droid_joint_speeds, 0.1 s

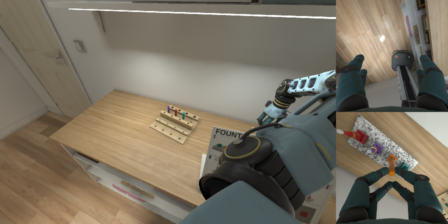R joints 41 124 -97 72 -43 57 53, 68 -734 142, 0 0 -100, 51 86 0, 9, tips 18 -13 131, 19 12 131, -19 7 131, -19 -5 131. L joints 116 42 -101 86 -71 98 -47, 509 213 340, 0 0 -100, 0 -100 0, 112, tips 19 66 131, 19 -66 131, -19 -66 131, -19 66 131. Torso joints 726. Base. Head -46 41. Camera 111 -62 634, 52 -54 -66, -72 -70 0

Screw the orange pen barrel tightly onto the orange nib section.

[-0.27, -0.06, -0.05, -0.17, 0.41, -0.02, 1.78, 1.00, 0.000, 0.000, 0.000, 0.000, 0.000, 0.000, 0.000, 0.000, 0.000, 0.000, 0.000, 0.000, 0.01, 0.00, 0.00, -0.01, 0.01, 0.01, 0.00, 0.00, 0.000, 0.000, 0.000, 0.000, 0.000, 0.000, 0.000, 0.000, 0.000, 0.000, 0.000, 0.000, -0.006, 0.000, 0.000, 0.00, 0.00, 0.00]
